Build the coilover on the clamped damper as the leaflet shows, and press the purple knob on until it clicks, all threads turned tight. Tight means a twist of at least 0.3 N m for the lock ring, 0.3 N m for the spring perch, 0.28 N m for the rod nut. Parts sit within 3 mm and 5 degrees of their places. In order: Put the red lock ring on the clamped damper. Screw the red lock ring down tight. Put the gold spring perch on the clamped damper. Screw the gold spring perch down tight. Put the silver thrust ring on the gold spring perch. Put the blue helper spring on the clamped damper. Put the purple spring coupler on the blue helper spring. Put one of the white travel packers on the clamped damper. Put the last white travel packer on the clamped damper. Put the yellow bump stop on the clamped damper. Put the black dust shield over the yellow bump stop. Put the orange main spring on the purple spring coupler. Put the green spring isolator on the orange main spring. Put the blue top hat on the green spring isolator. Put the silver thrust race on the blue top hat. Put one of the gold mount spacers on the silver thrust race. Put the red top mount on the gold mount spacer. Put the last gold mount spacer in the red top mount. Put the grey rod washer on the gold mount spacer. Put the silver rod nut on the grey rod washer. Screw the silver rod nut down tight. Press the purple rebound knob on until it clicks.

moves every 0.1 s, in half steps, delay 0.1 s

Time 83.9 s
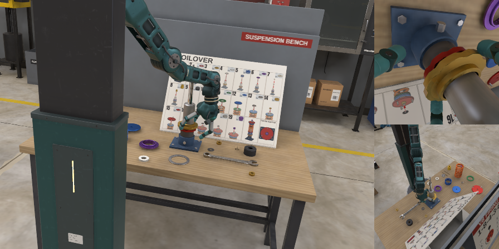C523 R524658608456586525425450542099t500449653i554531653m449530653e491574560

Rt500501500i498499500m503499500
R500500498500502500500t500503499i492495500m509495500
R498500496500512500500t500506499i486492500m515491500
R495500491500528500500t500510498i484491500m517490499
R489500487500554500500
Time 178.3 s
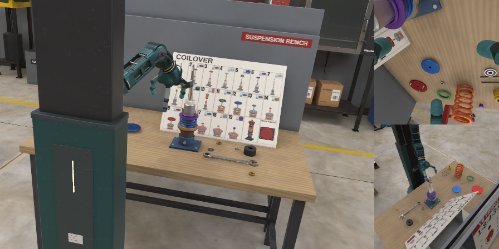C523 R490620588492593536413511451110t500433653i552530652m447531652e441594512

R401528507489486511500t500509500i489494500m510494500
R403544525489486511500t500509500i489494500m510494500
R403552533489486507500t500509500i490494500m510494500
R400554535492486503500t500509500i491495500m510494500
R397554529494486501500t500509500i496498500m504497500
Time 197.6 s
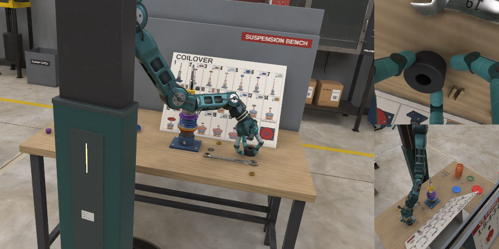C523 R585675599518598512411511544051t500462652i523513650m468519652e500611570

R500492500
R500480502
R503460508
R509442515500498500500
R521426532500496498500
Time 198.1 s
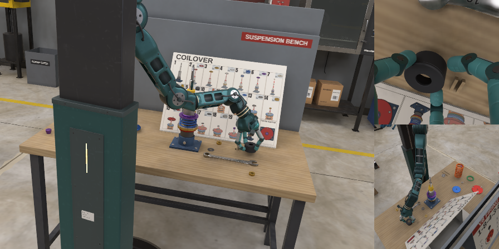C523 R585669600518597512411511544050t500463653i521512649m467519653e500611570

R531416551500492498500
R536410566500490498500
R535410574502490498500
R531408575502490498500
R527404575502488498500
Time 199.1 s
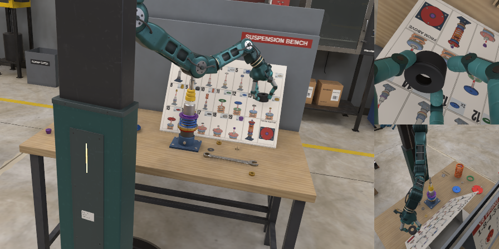C523 R598622633519597517405514527050t500463653i521512649m467519653e518584591

R494394564502488496500
R491392559502488498500
R487390559502488498500
R481390554502488498500
R475392552502488498500
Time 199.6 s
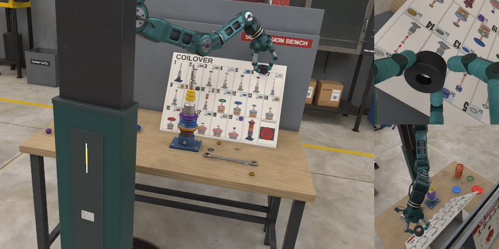C523 R596591652519596521403516516050t500463653i521512649m467519653e521565601

R465400549502488498500
R453414550500488498500
R433442548500488498500
R413472546500490498500
R396500543500492498500
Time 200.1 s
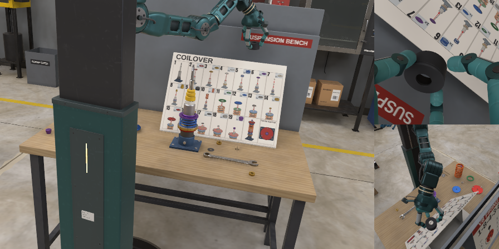C523 R583569665519595524402518505050t500463653i521512649m467519653e517551610

R386514536500492500500
R381522525502490502500
R380522517504492502500
R383522507502492502500
R394522500502492504500
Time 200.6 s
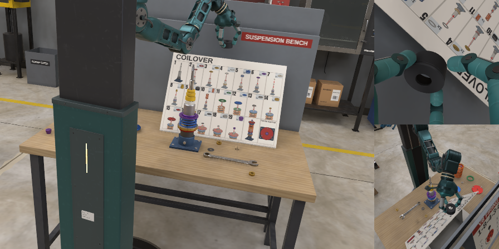C523 R552573672517594528402518498050t500463653i521512649m467519653e502567616

R418518496
R446512495502498504500
R476506496
R494504499
hold
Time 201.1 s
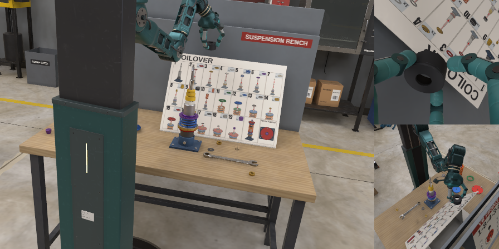C523 R536576672514594530401516495050t500463653i521512649m467519653e493577617

R500500500
hold
B493500500
B482500500
B469500501
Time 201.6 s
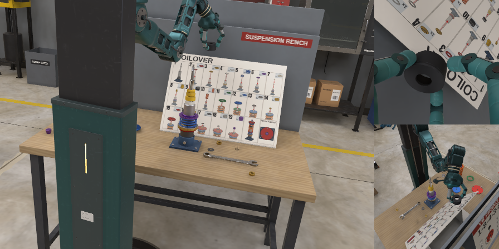C523 R536577671514595529401516495050t500463653i521512649m467519653e493577617

B458500502
B448500503
B441500503
B436500502
B435500501
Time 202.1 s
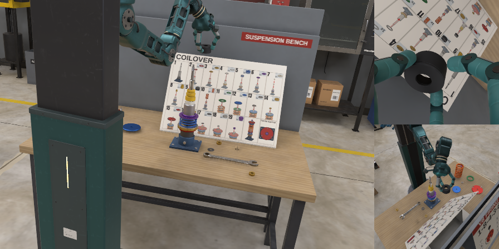C523 R528576646514595530401516495050t500463653i521512649m467519653e485576594

B437500501
B440500501
B447500501
B456500501
B467500500
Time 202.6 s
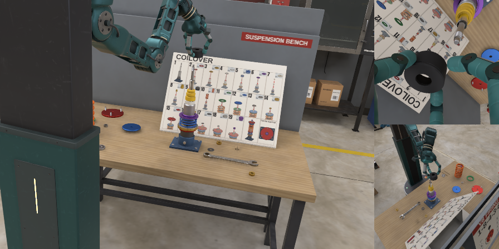C523 R517576615514594530401516495050t500463653i521512649m467519653e475577564

B480500500
B492500500
hold
hold
hold
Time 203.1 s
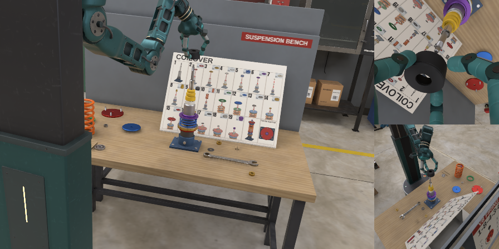C523 R515576609514594530401516494050t500463653i521512649m467519653e472577555

hold
hold
hold
hold
hold
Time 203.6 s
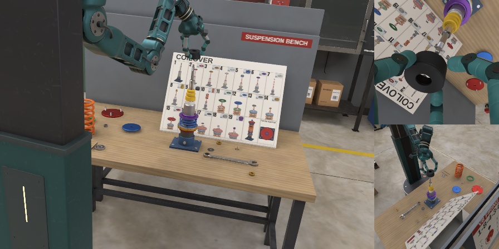C523 R515576609514594530401516495050t500463653i521512649m467519653e472577555

R500504496
R501508492
R501510490
R501510492
hold
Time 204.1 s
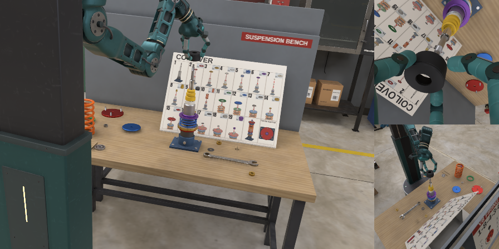C523 R515578608514594530401516495050t500463653i521512649m467519653e472578554

R500502500
hold
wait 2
R500508500500502500500
R500518500
R500536500
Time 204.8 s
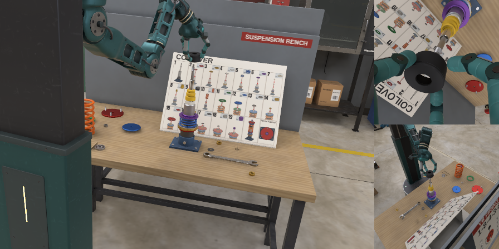C523 R516579607514594530401516495050t500463653i521512649m467519653e472579553

R500552500
R500568498
R500574498
R500574500
R500570500
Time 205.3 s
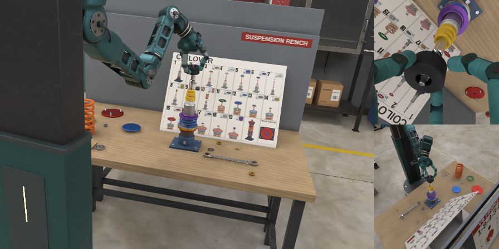C523 R516594607514595529401516495050t500463653i521512649m467519653e469589548

R500566500
R500562500
R500554500
R500546500
R500532500
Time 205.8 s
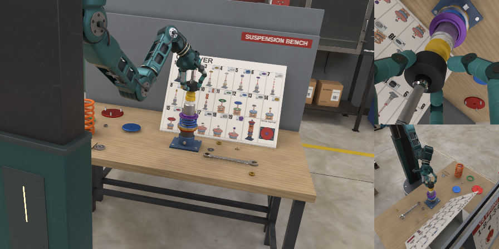C523 R516611607514595529401516495050t500463653i521512649m467519653e466597542

R500518500
hold
R500502500
hold
hold
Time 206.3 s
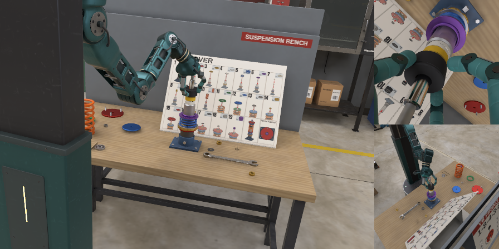C523 R516615607514594530401516496050t500463653i521512649m467519653e465599540

Rt500507498m510495497
Rt500503499m503498499
Rt500499500m499500500
Rt500499500i501501500m499501500
Rt500498500i502501500m499501500
Rt500498500i503502500m498501500
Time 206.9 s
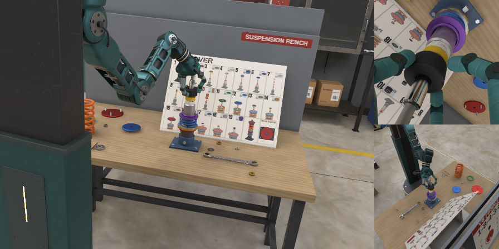C523 R516615607514594530401516496052t500461653i521512649m466520653e465599540

Rt500494500i508505501m495503500
Rt500493500i514508502m493504500
Rt500496500i514508503m496502500
hold
Ri506503501
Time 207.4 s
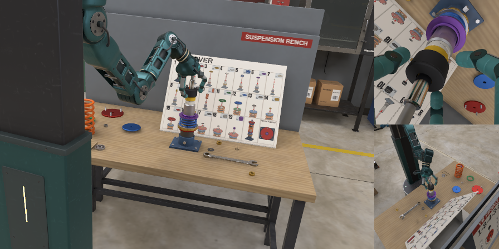C523 R516615607514594530401516496070t500454653i533519651m460523653e465599540

hold
hold
R495494489
R488484477
R480474460
